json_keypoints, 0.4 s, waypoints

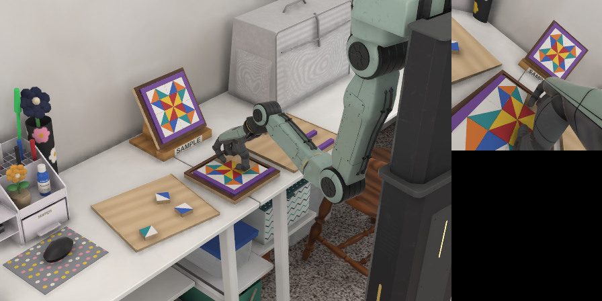R 602 2 28, 0 0 -100, 99 14 0, 29, tips 22 22 129, 23 87 131, 8 54 76, -13 52 67. Base. Camera -896 1241 1283, 66 -54 -53, -63 -78 1
{"arm": {"points": [601.8, 2.3, 147.7, 577.5, -1.5, 27.7, 626.4, 5.6, 27.7], "thumb": [21.8, 22.1, 129.0], "index": [22.8, 87.4, 131.2], "middle": [8.4, 53.8, 76.3], "ring": [-13.3, 51.6, 67.4]}, "base": [0.0, 0.0, 0.000]}

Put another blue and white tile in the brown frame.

{"arm": {"points": [601.9, 11.7, 166.1, 579.5, 7.4, 46.0, 625.3, 15.7, 46.2], "thumb": [21.9, 25.2, 128.4], "index": [21.8, 87.4, 130.2], "middle": [8.4, 53.8, 83.3], "ring": [-13.3, 48.6, 74.4]}, "base": [-0.2, 0.0, 0.000]}
